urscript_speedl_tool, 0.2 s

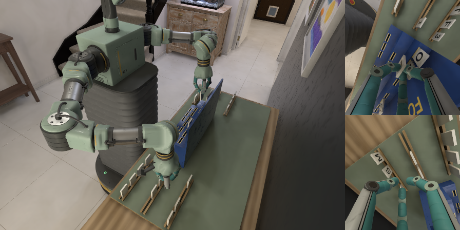R 12 664 378, 8 100 -4, -3 4 100, 20, tips 0 -18 146, 16 9 147, -15 8 146. L 187 595 856, 11 99 -6, 85 -6 52, 2, tips 0 8 146, 11 -7 146, -6 -2 146. Base. Camera 804, 3 67 74, 100 -4 0

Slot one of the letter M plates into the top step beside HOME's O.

speedl(in_tool([-0.023, -0.195, 0.094, -0.04, 0.06, 0.01]), a=5) # right
rq_move(220) # right
set_thumb([0.000, 0.000, 0.000]) # right
set_index([0.000, 0.000, 0.000]) # right
set_middle([0.000, 0.000, 0.000]) # right
speedl(in_tool([-0.111, -0.072, -0.016, -0.01, -0.01, 0.00]), a=5) # left
rq_move(255) # left
set_thumb([0.000, 0.000, 0.000]) # left
set_index([0.000, 0.000, 0.000]) # left
set_middle([0.000, 0.000, 0.000]) # left
set_base([0.000, 0.000, 0.00])
